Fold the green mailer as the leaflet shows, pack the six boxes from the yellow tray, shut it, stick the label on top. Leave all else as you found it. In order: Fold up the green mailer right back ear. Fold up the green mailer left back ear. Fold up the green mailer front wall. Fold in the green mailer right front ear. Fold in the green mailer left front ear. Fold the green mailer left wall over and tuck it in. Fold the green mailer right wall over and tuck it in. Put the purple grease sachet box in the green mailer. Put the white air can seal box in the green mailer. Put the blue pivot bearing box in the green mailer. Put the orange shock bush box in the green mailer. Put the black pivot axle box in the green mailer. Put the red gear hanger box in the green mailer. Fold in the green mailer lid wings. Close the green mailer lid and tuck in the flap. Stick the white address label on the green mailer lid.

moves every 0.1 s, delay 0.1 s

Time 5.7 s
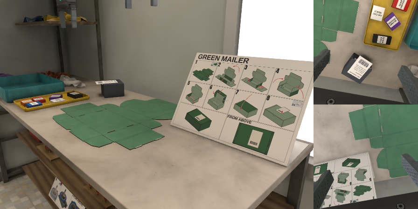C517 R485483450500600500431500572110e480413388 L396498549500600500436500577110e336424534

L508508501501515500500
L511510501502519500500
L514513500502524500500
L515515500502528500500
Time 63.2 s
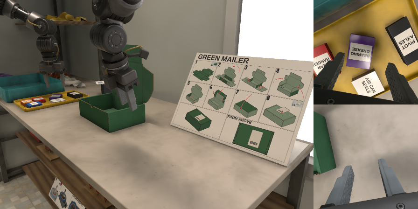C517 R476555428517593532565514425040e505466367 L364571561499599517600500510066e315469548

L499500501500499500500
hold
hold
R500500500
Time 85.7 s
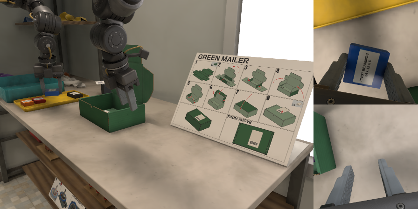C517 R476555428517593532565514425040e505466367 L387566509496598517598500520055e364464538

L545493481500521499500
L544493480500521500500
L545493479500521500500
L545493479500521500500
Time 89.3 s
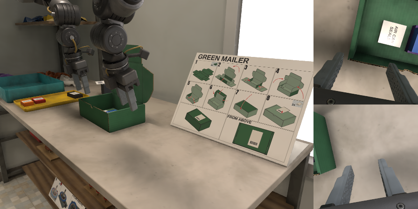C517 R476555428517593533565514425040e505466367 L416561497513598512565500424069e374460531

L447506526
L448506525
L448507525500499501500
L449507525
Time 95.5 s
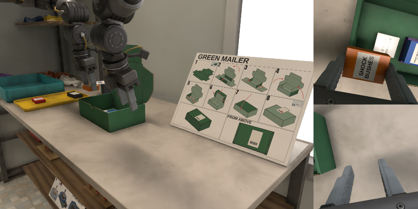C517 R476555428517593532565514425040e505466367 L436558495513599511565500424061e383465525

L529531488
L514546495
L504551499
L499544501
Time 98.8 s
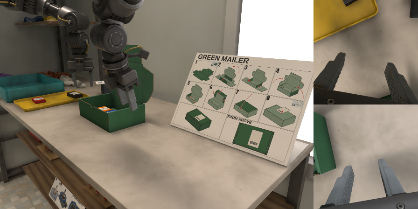C517 R476555428517593532565514425040e505466367 L406565543497599517598500519064e355469541

L476505532500480500500
L477505532501480500500
L477506532501480500500
L476506532500480500500
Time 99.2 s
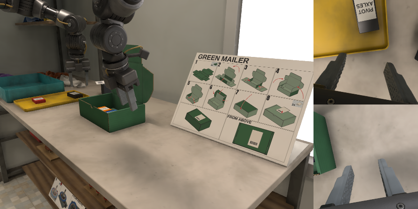C517 R476555428517593532565514425040e505466367 L396568557492598515587500549061e349472544

L476506532500480500500
L476505532500480500497
L478505529501481500500
L486503519501487500500
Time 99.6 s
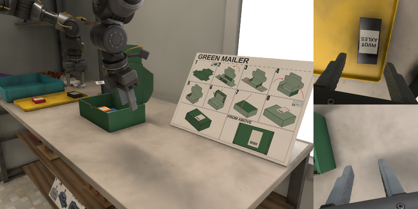C517 R476555428517593532565514425040e505466367 L387570569488599512573500569058e344474545

hold
hold
hold
L500500500
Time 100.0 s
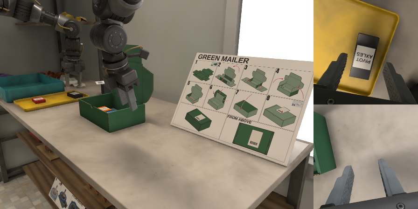C517 R476555428517593532565514425040e505466367 L385571572487598512567500574058e344475545

hold
hold
hold
hold
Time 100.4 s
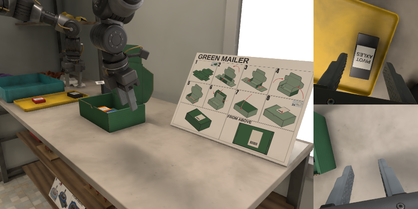C517 R476555428517593532565514425040e505466367 L385571572487598512567500574058e344475545

L501516498499501500495
L501532496e509518497
L500539497500501500495e510521496
L501532499500500500500
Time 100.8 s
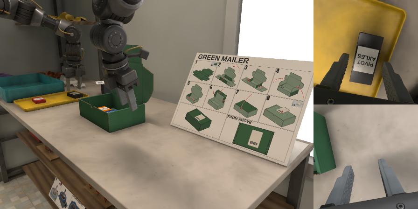C517 R476555428517593532565514425040e505466367 L385581571487599511568501573051e347481544

L500519500
hold
hold
L500499499500500500495
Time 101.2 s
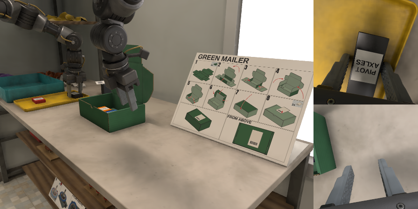C517 R476555428517593532565514425040e505466367 L385585571487599511568501574046e348484543

L500500500
L500500500500500500495
hold
L500500500500500500495
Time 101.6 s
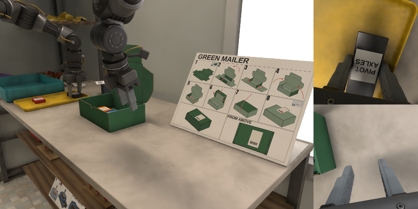C517 R476555428517593532565514425040e505466367 L386585571487599511568501574041e348484543

hold
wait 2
L500477499
L502456497500501500500
L510454487500507500500
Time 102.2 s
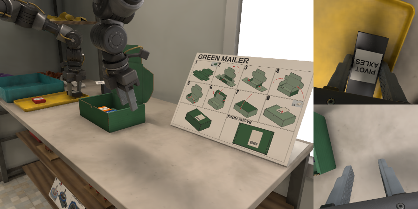C517 R476555428517593532565514425040e505466367 L386575570487599511569500573041e346478544

L517469475500513500500
L525483467500518500500
L529490464500520500500
L530493462500521500500e520491495
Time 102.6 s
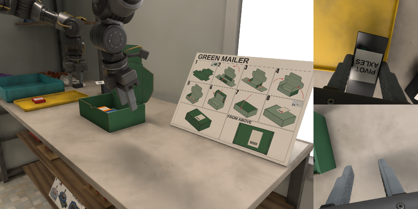C517 R476555428517593532565514425040e505466367 L394568559490598514583500557041e348473544

L529493461500521500500
L529493461500521500500
L529494461500521500500
L529494461499521500500
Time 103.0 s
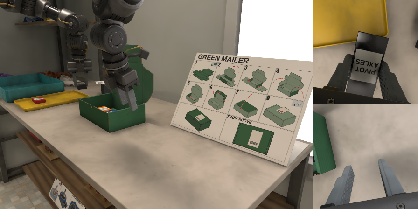C517 R476555428517593532565514425040e505466367 L406566543495598517595500530041e357470541

L529494461499520500500
L529493461500520500500
L529493461500521500500e531493483
L529493461500521500500e529492483
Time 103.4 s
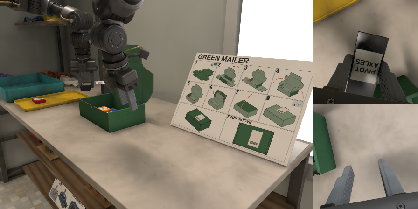C517 R476555428517593532565514425040e505466367 L419563525500598517600500498041e368468535

L529494461500521500500e530494481
L529494461500520500500
L529493461499521500500
L528494461499521500500
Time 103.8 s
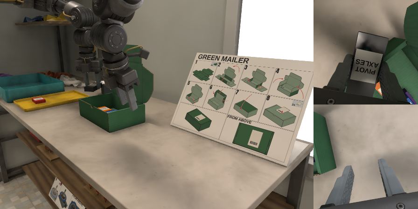C517 R476555428517593532565514425040e505466367 L429561512504599517596501472041e380466527

L529493461500521499500
L529493461500520499500
L529494460500520500500
L529494461500520500500e526494472
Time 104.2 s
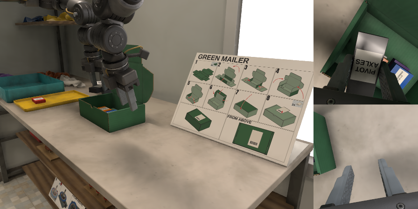C517 R476555428517593532565514425040e505466367 L441559496509599514584500446041e390465518

L528495462500520500500e525493470
L525502465500519499500
L521513470500516500500
L513529482500510500500
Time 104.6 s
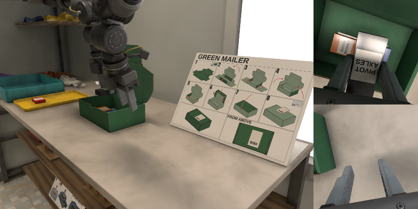C517 R476555428517593532565514425040e505466367 L451560481512599512567501426041e399465506

L506542492
L501541499
L500531500500500499515
L499516500500500499510
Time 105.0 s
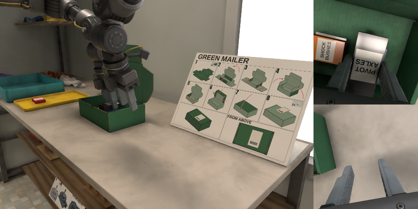C517 R476555428517593532565514425040e505466367 L453575479512599511564500423045e402476503

hold
L499500500
hold
hold
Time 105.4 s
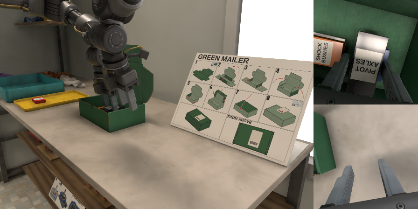C517 R476555428517593532565514425040e505466367 L453576479513598511564500424051e402477503

L500478500
L499457501
L493450505500497500500
L483460510500494500500
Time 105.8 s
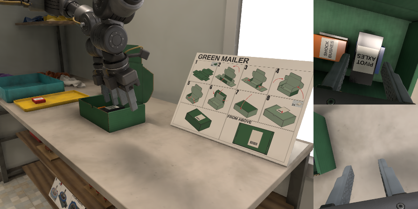C517 R476555428517593532565514425040e505466367 L452563480513598511565500424051e400468506

L471477518500488500500e482482523
L462493526500483501503e477491528
L455504530500481501500e473498531
L454507530500481500504e472498529
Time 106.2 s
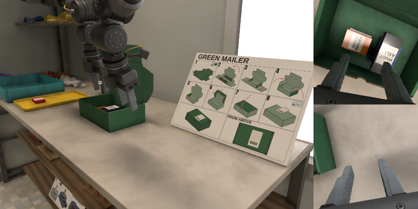C517 R476555428517593532565514425040e505466367 L436558491510598514581500442055e391463516

L454505530500481500500e470497529
L454505529500480501500e468501529
L453506530500480501500e466503528
L453507530500481501500e465504526
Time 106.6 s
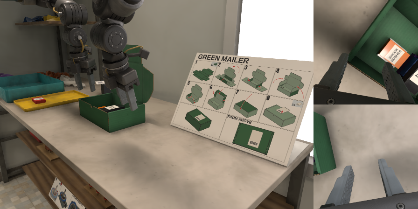C517 R476555428517593532565514425040e505466367 L419560501506598516593500463055e379463528

L453507530500481500500e462503525
L453506530500480500504
L453506529500480500500
L454506529500481501505
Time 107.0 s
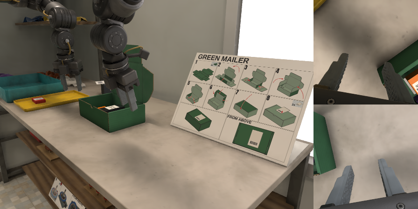C517 R476555428517593532565514425040e505466367 L398563515501598517600500493060e362465538

L453507529500481501500
L453506530500480500500
L453506530500480500500e449502514
L453506529500481500500e452501510
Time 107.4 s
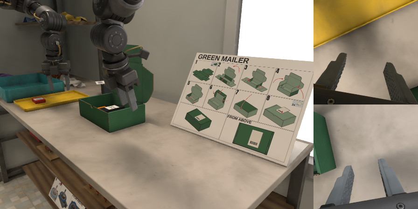C517 R476555428517593532565514425040e505466367 L382566526497599517598500518060e343467545

L453506529500481500500
L454505529500481500503
L454506529500481501500
L453506529500480501500
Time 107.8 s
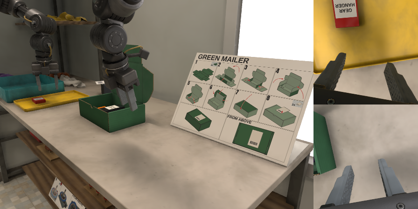C517 R476555428517593532565514425040e505466367 L363568538493599515590500543063e322468548

L453506528500480500500e453502497
L456506526500482500500
L472504517500489500500
L489501507
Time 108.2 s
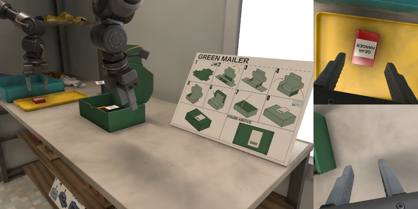C517 R476555428517593532565514425040e505466367 L347570548489599512577500563063e305469546

L499499501501499500500
L501499500
L501500500
L501509500
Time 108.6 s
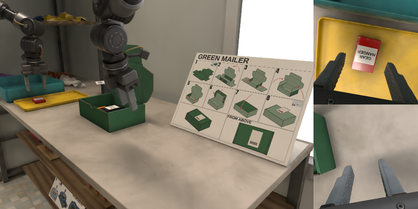C517 R476555428517593532565514425040e505466367 L347570548489599513577500564063e304469546

L501525501501501500500
L501536501
L501537501e508525500
L501527500500500500500e504522499
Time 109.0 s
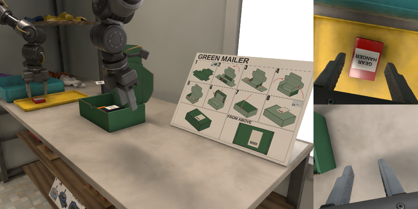C517 R476555428517593532565514425040e505466367 L347582548489598514578500563063e308476547

hold
L500502499
hold
L500500500500500500495
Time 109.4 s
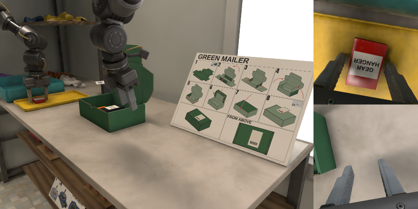C517 R476555428517593532565514425040e505466367 L347585548489598514578500563063e308479547

hold
hold
L499500499500500500495
hold
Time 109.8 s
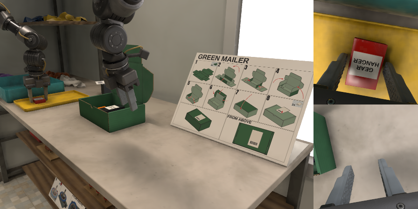C517 R476555428517593532565514425040e505466367 L347586548489598514578500563053e308479547

L500499500500500500495
hold
L500500500500500500495
hold
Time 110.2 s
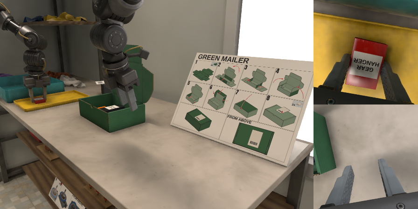C517 R476555428517593532565514425040e505466367 L347585548489598514578500563047e308479547

hold
L500500500
L500500500500500500495
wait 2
L501479500
L503459498500501500500
L513456492500506500500
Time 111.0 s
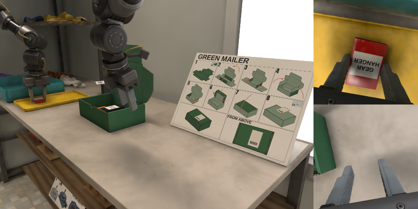C517 R476555428517593532565514425040e505466367 L348580548489598514578500563047e306476546

L524468486500511501500
L535481481500516501500e535488505
L541490478500518500500
L542494477500519500500
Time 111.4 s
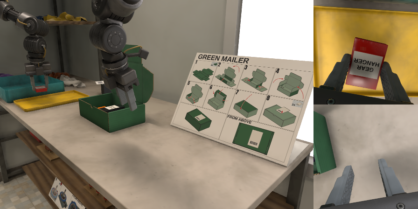C517 R476555428517593532565514425040e505466367 L360568541492598516589500546047e317471548

L542494475500520500500e546496500
L542493475500520500500e550488497
L542493475499520500500e550486494
L543493476499520500500e547489492
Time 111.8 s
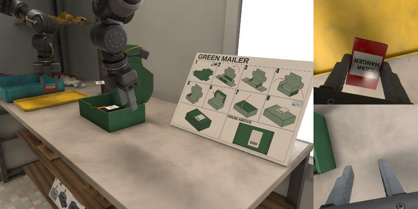C517 R476555428517593532565514425040e505466367 L377566531496598518598500520047e336467547

L543494476500519500500
L542494476500519499500
L541494475500520499500
L542493475500520499500
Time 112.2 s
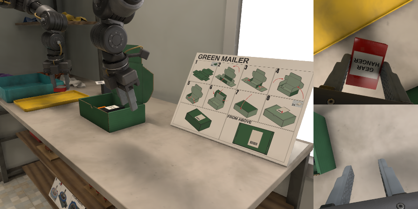C517 R476555428517593532565514425040e505466367 L392564522501598518600500496047e353465542

L542493475500519500500
L543494475500519500500e538494482
L543494475500519500500
L542493476500520500500
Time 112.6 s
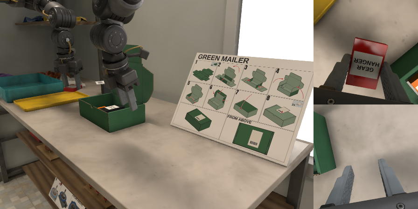C517 R476555428517593532565514425040e505466367 L409562512505598517595500469047e368463535

L542493475499520500500
L541493475500519499500
L541494475500519499500
L542494475500519499500e529494476
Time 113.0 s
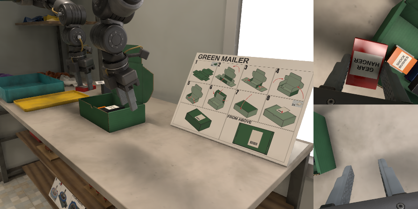C517 R476555428517593532565514425040e505466367 L425559502510598515583500445047e381462527

L540497476500519500500
L533507480500516500500
L525520485500512500500e518522484
L514534492500507499500
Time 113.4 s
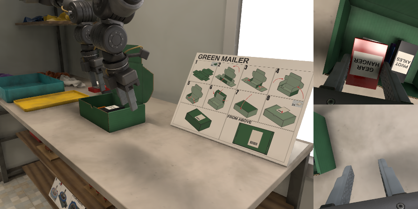C517 R476555428517593532565514425040e505466367 L441561492513598512566500425047e391465518

L505542498
L500538501
L499529500500499500514
L499515500500499500510
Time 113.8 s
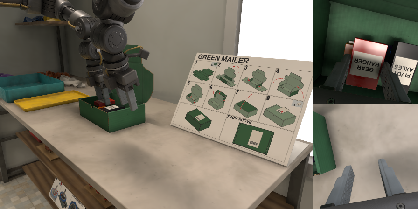C517 R476555428517593532565514425040e505466367 L443576492513598511564500424047e392476516

hold
hold
hold
hold
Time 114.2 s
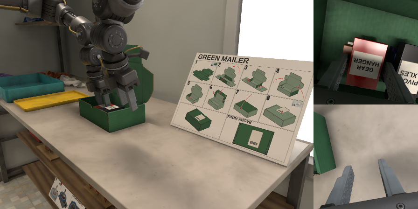C517 R476555428517593532565514425040e505466367 L443577492513598511565500424057e392478516

R503498504500505506497 L500494500
R506497508500510512494 L500488499
R508496510500512516500 L500484499
R508496510500512516493 L500484499
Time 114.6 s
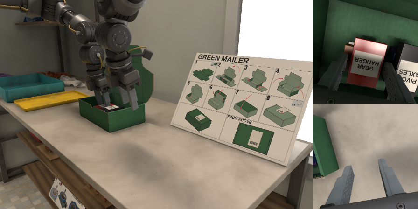C517 R478554431508595531554522419034e505466363 L443573491514598511565500424057e392475516

R507496511500512516500 L500484501
R507495512500513516497 L499484501
R507495511500513516500 L500484500
R508495511500513516497 L500484500
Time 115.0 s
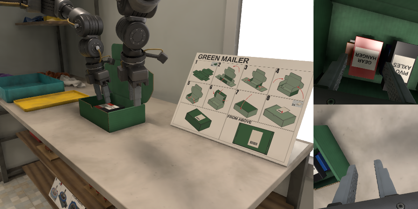C517 R481552435492595531533532411027e505467359 L443567492514598511565500424057e391470517

R508496511500512516500 L499484500
R508496511500513516497 L499484501
R508495512501513516500 L499485504
R508494511500513515497 L497487506500501500496
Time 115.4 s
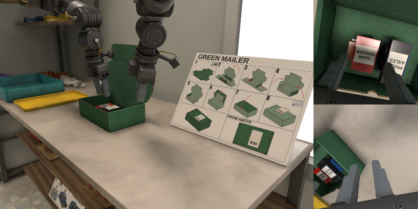C517 R485551440477591534508537407021e506469357 L442561492514598511565500424057e390466518

R507494512500512515500 L496490508502501498500
R507494512500512516497 L495494510503500497493
R508495512500512516500 L494499512503499496500
R509494512500513516497 L494501514503500496497e491496508
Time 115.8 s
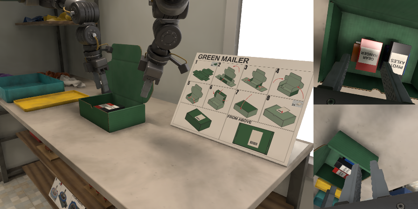C517 R487549444465586538487536408015e506472357 L441558495516598514564500423050e387464521

R509494512500513516500e500506501 L494503515504500496500e492499508
R508495512500513516497 L494503515504500496496e490501509
R508494513501513515500 L493504514503500496500e489503510
R509494512500513515500 L493505514503500497497
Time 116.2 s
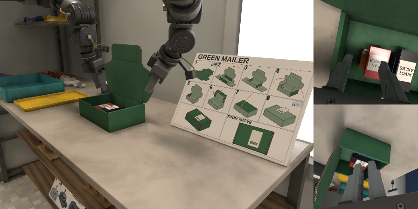C517 R491546449455576546463531412009e505476358 L439559501522596519565500424043e383464525

R510493512500512515500 L494504514503500497500
R509494512500512516497 L494504514503500496497
R509494513501513516500 L494504514503500496500
R509494513500513516495 L493504514503500496497
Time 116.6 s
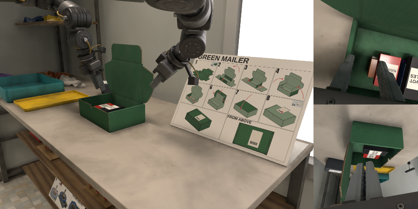C517 R495544454448566554443520420003e505480358 L436561507527594522564500424037e379465528

R510494512500513516500 L493504514503500497500
R510494512500512515500 L494504514503500497500
R507496507501508509500 L496503509502500498500
R503498503501503504500
